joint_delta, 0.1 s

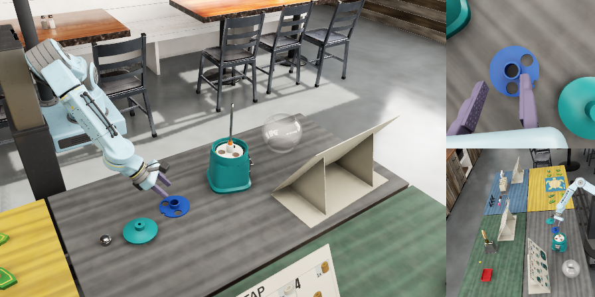R joints 116 55 33 100 -131 -17 -102, 127 -604 78, 54 -38 -75, -58 -81 0, 45. Torso joints 520. Base. Camera -203 -1424 879, 45 68 -58, 84 -53 3

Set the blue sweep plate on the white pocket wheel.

R498507502498500507495500 B500500500
